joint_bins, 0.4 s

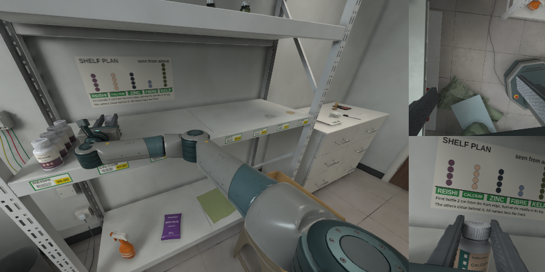R joints 85 16 -87 82 -13 -90 -90, 896 -141 863, 90 -41 14, -41 -91 0, 42. L joints -18 146 19 48 138 -115 -11, 504 552 1104, 0 0 -100, 0 -100 0, 128. Torso joints 601. Base. Head -40 28. Camera 126 -57 1105, 68 -57 -46, -64 -77 0

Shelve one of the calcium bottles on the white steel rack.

128 129 128 129 128 128 128 63 128 128 128 128 128 128 128 255 128 128 128 128 128 128
